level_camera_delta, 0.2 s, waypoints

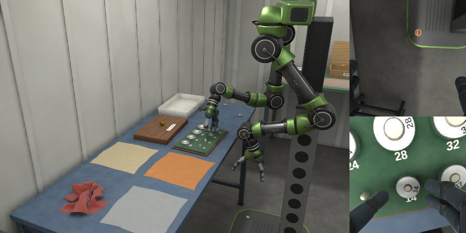R 196 772 1691, 1 100 3, 58 -3 82, 49, tips 0 -35 146, 12 31 146, -12 31 147. L 361 886 1410, -15 98 14, 86 20 -46, 126, tips 0 75 145, 12 -74 147, -12 -74 147. Base. Camera 1690, 0 38 93, 100 1 0

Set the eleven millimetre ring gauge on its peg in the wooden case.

R504474514500500500499t500501500i500500500m500500500 L501500500 B500500500
